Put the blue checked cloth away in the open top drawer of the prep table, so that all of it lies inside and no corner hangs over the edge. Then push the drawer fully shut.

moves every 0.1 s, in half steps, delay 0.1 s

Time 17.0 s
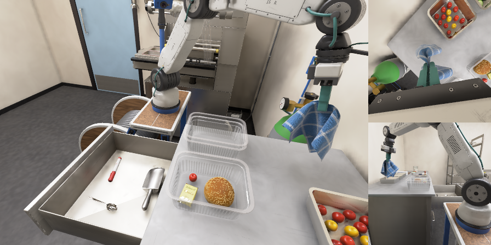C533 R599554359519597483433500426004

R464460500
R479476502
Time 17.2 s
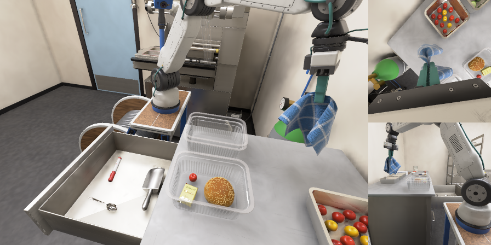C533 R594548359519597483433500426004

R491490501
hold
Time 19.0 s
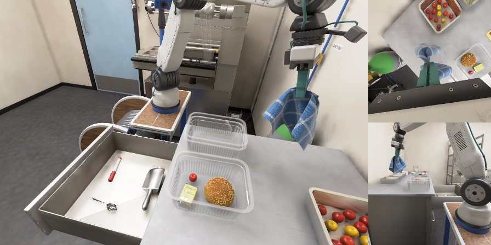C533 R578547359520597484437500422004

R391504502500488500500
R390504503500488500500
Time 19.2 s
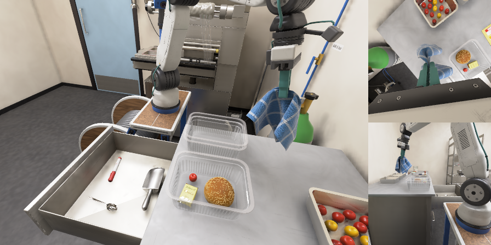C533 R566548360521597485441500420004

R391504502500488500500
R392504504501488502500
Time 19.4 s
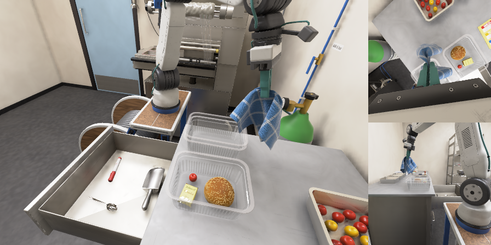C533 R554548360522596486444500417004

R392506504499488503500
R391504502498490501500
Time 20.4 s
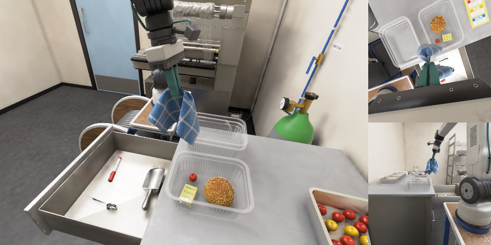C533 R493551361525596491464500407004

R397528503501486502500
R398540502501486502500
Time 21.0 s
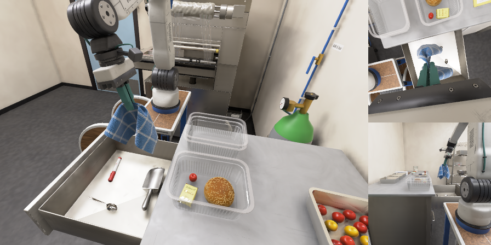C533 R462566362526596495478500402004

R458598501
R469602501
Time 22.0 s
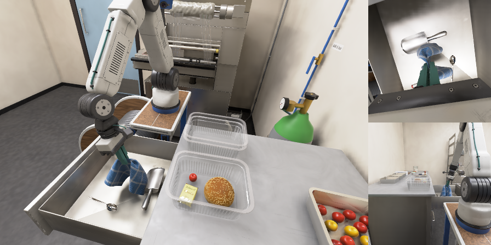C533 R451625363526596495478501402004

R497592502
R498578501
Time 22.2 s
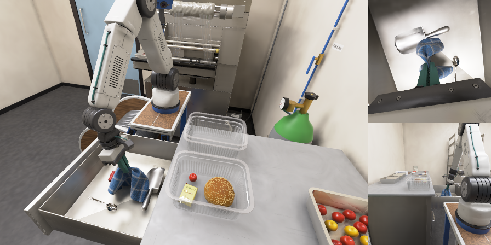C533 R450637363526596495478501402004

R498568501
R500560500
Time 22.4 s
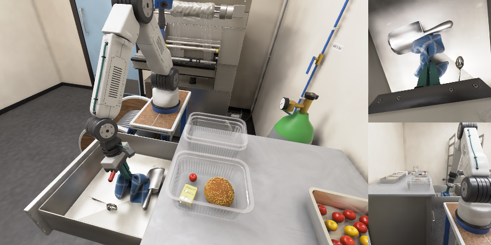C533 R450645363526596495478501402004

R500546500
R500532500498500501540
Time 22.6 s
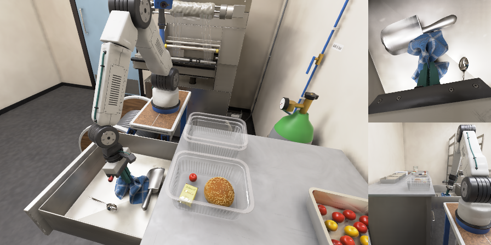C533 R450651363526596495478500402004

R500516500
hold
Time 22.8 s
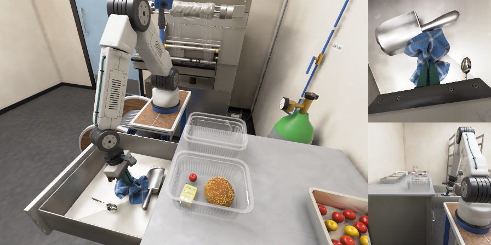C533 R450654363525597494478500402004

hold
hold
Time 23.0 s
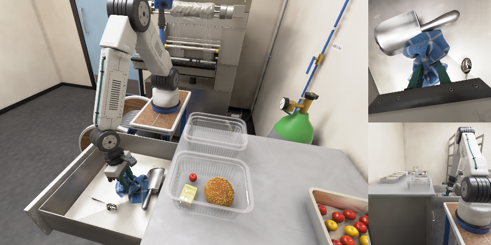C533 R450654363525597494478500402043

hold
R500498500
R500486500
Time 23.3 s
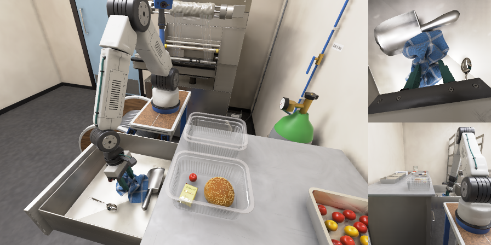C533 R450654363525597494478500402044

R498470501
R497444502
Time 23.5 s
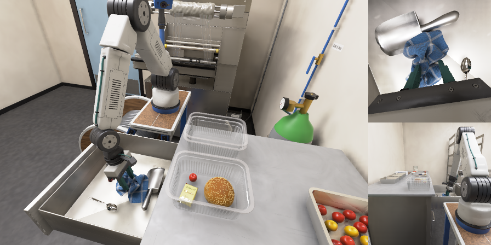C533 R450653363525597494478500402044

R492422503
R482406505
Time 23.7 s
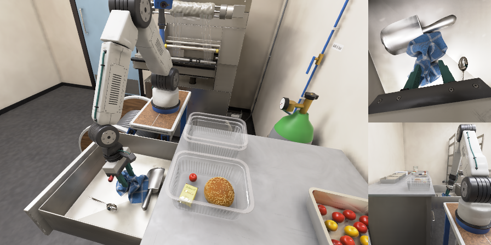C533 R450647363525597494478500402044

R470406505
R459412508
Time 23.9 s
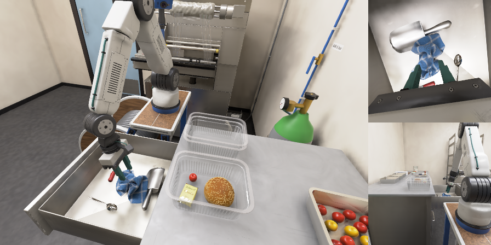C533 R448637364525597494478500402044

R456428510
R463450510
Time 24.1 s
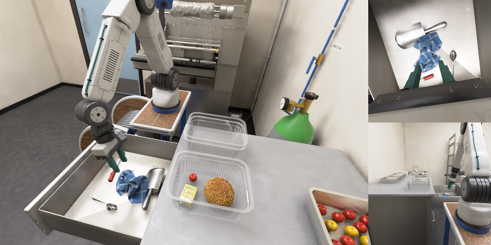C533 R444627364525597494478499402044

R477470505
R488486503
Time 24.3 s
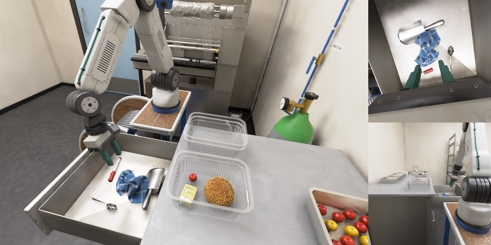C533 R439621366525597494478500402044

hold
R500500500
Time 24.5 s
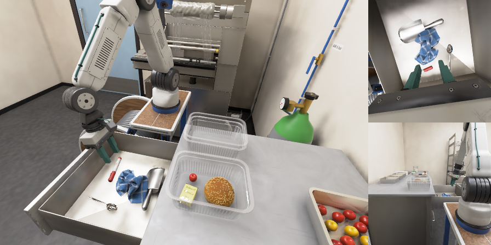C533 R438619366525597494478500402044

hold
R500500500
R491500501501500497500
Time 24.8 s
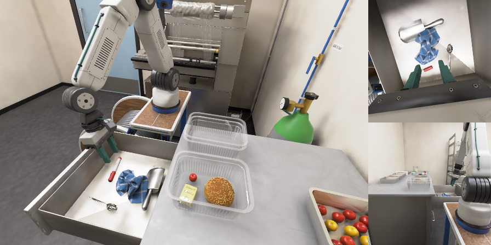C533 R438619366525597494478500402044

R479500504499500496500
R458500509498500494500
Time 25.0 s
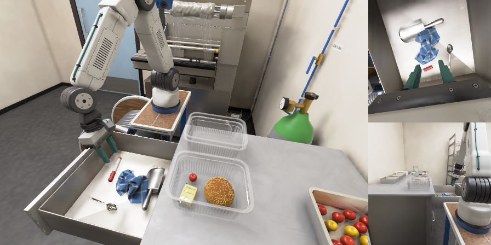C533 R436619366527596494478500402044

R438498512498500489500
R420496517497500485500
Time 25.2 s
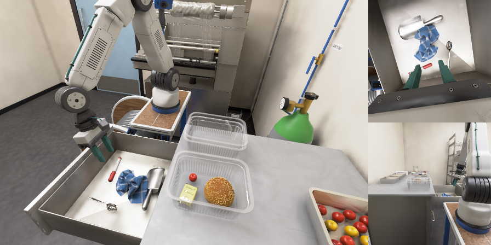C533 R431619367529595493478500402044

R408496520497500485500
R402496519496500483500
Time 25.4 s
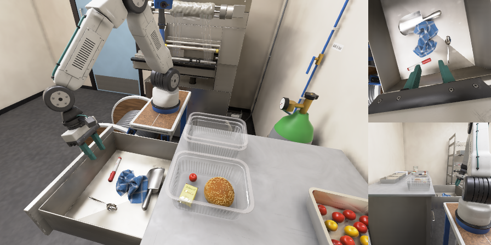C533 R422619369535593492478500402044

R401498520496500483500
R401498520496500483500
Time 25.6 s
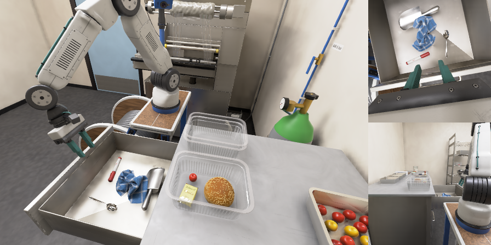C533 R411618371541591491478500402044

R402500519496498483500
R407512518495498482500
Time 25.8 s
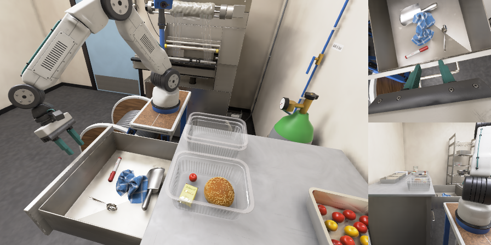C533 R399618374547588490479500402044

R416532517495500482500
R437564513498500489500
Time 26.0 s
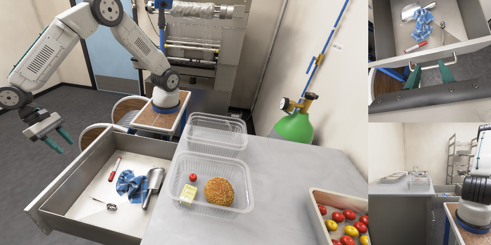C533 R389620376554584488479500402044

R464588507
R487600502
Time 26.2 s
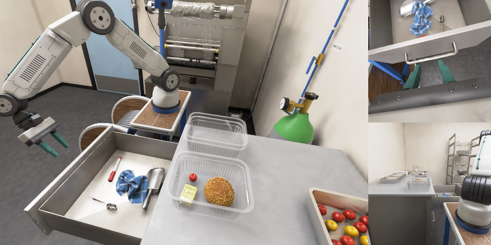C533 R383628377556582488479500402044

R502596499
R517578496
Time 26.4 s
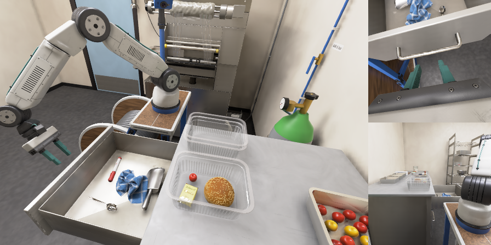C533 R382639377556582488479500402044

R530554495
R538528492
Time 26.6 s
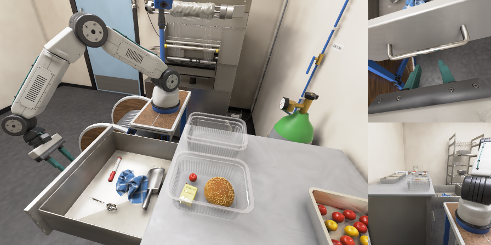C533 R385647376556582488479500402044

R542508491
R538500492
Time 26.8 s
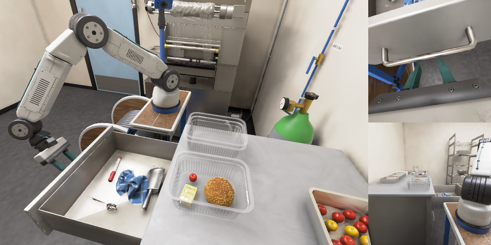C533 R389650375556582488479500402044

R534500494
R538498492
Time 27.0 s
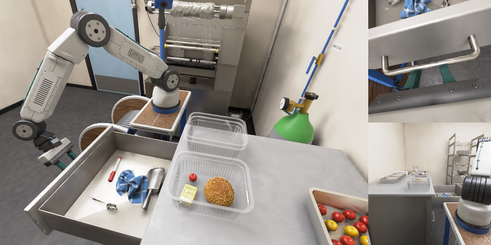C533 R393650375556582488479500402044

R557498489
R580498483
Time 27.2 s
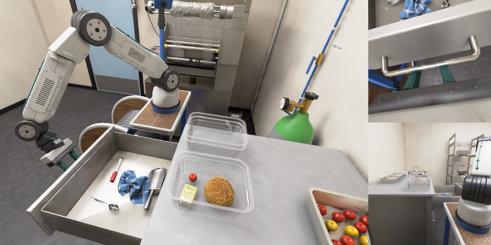C533 R396650374556582488479500402044

R598498478
R607498477
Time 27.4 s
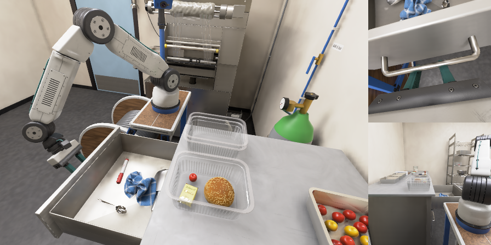C533 R405650372555582488479499402044

R610498478
R612498477
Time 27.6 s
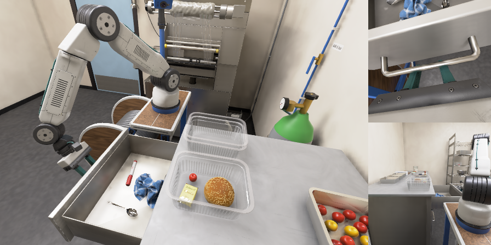C533 R416650370555582487479499402044

R612496477
R612496477
